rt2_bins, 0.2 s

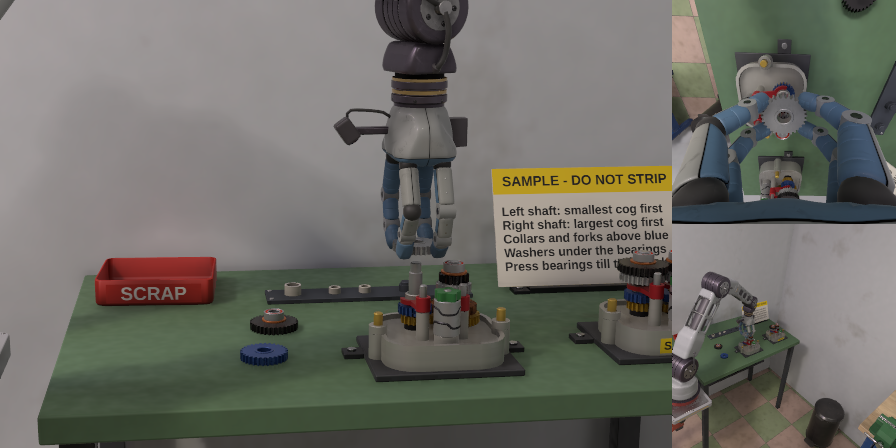R 835 184 129, 0 1 -100, -5 100 1, 29, tips 19 -22 146, 18 23 146, -18 23 146, -18 -23 146. Camera 581 -983 406, 14 97 -21, 99 -14 0

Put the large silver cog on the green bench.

0 128 128 128 128 128 128 227 128 130 127 128 125 126 128 125 126 128 131 126
